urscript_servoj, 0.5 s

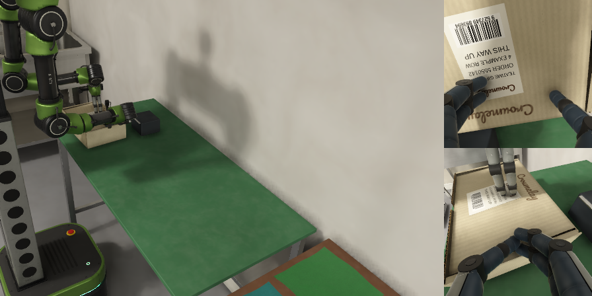R joints -12 -9 95 59 -108 11, 361 31 111, 17 77 -61, 98 -21 1, 0, tips 0 -6 144, 12 3 146, -12 3 145. L joints -18 -13 111 -43 -101 -90, 381 205 108, 3 4 -100, 18 98 5, 85, tips 0 52 145, 12 -49 147, -12 -51 146. Torso joints 795. Base. Camera -262 -1655 1071, 54 66 -52, 81 -58 9
servoj([-0.2034, -0.1538, 1.6506, 1.0232, -1.8784, 0.1910]) # right
rq_move(255) # right
set_thumb([0.000, -0.006, 0.144]) # right
set_index([0.012, 0.003, 0.146]) # right
set_middle([-0.012, 0.003, 0.145]) # right
servoj([-0.3208, -0.2227, 1.9456, -0.7545, -1.7606, -1.5629]) # left
rq_move(84) # left
set_thumb([0.000, 0.052, 0.145]) # left
set_index([0.012, -0.049, 0.147]) # left
set_middle([-0.012, -0.051, 0.146]) # left
set_torso([0.795])
set_base([0.000, 0.000, 0.0000])

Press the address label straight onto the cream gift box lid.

servoj([-0.2040, -0.1523, 1.6399, 1.0204, -1.8772, 0.1901]) # right
rq_move(254) # right
set_thumb([0.000, -0.004, 0.144]) # right
set_middle([-0.012, 0.002, 0.146]) # right
servoj([-0.3117, -0.1990, 1.9157, -0.7611, -1.7515, -1.5696]) # left
rq_move(87) # left
set_middle([-0.012, -0.048, 0.147]) # left
set_base([0.000, 0.000, -0.0001])
